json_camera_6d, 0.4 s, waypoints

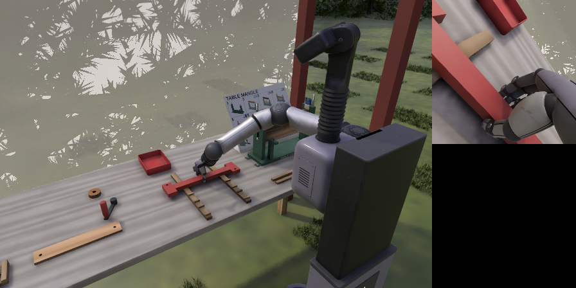R -63 147 1308, 3 88 47, -51 -39 77, 30, tips 12 17 105, 18 59 105, 4 59 106, -11 58 103. Base. Camera 771, -3 -88 -47
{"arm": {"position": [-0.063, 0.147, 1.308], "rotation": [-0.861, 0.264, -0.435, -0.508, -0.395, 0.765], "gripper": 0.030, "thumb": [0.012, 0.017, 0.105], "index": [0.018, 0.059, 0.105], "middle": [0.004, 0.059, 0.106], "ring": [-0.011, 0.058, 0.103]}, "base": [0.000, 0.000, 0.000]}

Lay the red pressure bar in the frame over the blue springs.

{"arm": {"position": [-0.063, 0.144, 1.305], "rotation": [-0.861, 0.264, -0.435, -0.508, -0.395, 0.766], "gripper": 0.011, "thumb": [0.015, 0.046, 0.095], "index": [0.017, 0.044, 0.100], "middle": [0.004, 0.051, 0.103], "ring": [-0.010, 0.054, 0.102]}, "base": [0.000, 0.000, 0.000]}
